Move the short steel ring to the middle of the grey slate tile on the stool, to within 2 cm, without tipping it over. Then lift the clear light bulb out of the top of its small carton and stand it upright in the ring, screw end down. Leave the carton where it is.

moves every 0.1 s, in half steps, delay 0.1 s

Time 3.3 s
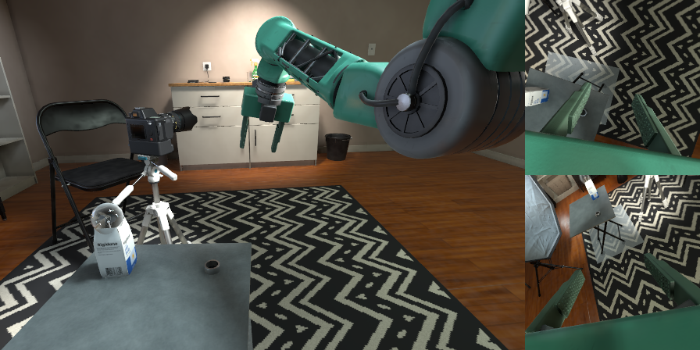C520 R601537400425565495505514599104e668493311 L494546419479592532597517514065e542506315

L451574430514446499500
L451574430515446497500
L452576428514446496500
L452574431514446496500
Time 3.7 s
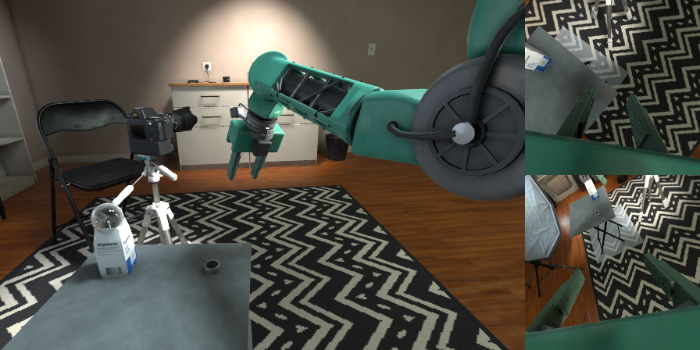C520 R601537400425565495505514599104e668493311 L484561405469590531585512551050e545510302

L452572431513448498500
L453572429513448498500
L452578431513446498500
L455580439513448498500
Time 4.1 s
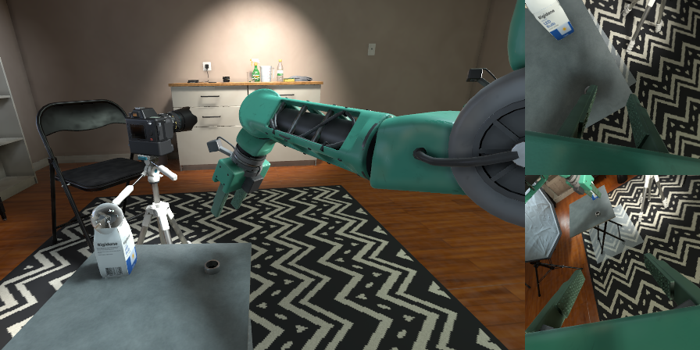C520 R601537400425565495505514599104e668493311 L475575391460588525562505579050e548511294

L462584457510464499500
L469582477504484500500
L479568492502496501500
L487546502
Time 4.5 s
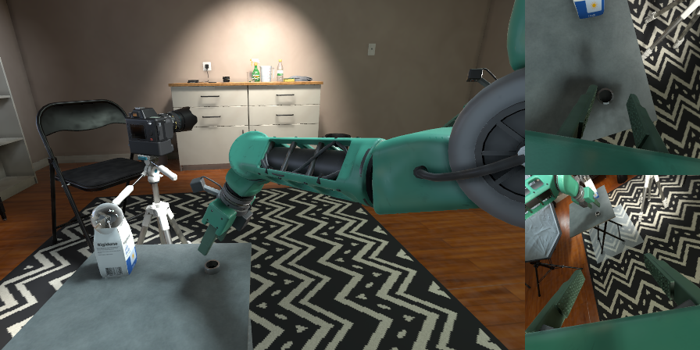C520 R601537400425565495505514599104e668493311 L467592383456587521544500590050e547511294

L496524502
hold
L500500500
hold
hold
